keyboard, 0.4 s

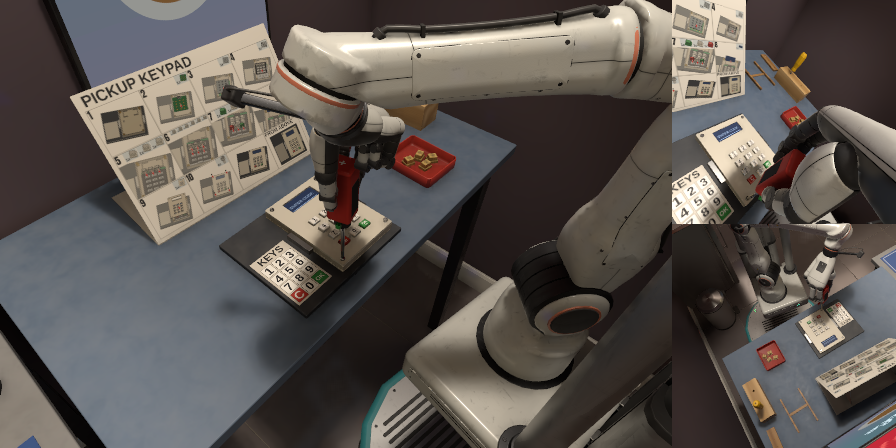R 12 480 532, -2 100 -1, 35 2 94, 35, tips 27 36 176, 33 93 178, 8 92 178, -14 61 80, -31 59 72. Base. Camera 1542, 1 73 69, 100 -1 0

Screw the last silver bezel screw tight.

> s1 q2 x15 thumb -2 -1 1
